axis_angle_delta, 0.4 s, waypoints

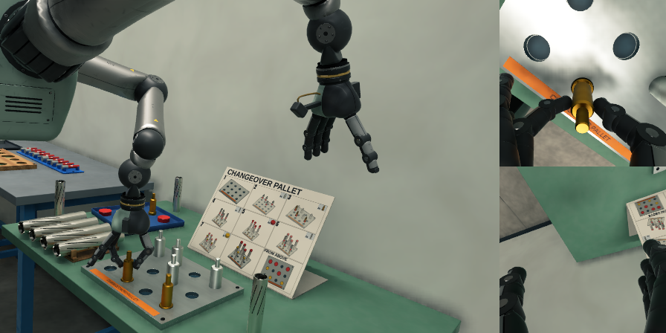R 563 -426 425, 35 0 -94, 1 100 0, 126, tips 0 -75 145, 23 74 147, 0 74 147, -23 74 147. L 304 -9 64, 1 1 -100, 82 -57 0, 22, tips 0 21 144, 23 -81 144, 0 -19 146, -23 -86 142. Base. Camera -30 -970 524, 56 81 -18, 83 -55 12

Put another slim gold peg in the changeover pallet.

right position: 0.0 0.0 0.0; index: 0.0 0.0 0.0; middle: 0.0 0.0 0.0
left position: 1.2 2.5 3.2; rotation: 0.03 -0.03 1.00 0.8; gripper: 3.8; thumb: 0.0 0.8 0.1; index: 0.0 -1.4 -0.9; middle: 0.0 -0.7 0.0; ring: 0.0 -0.9 -0.7
base: 0.0 0.0 0.0
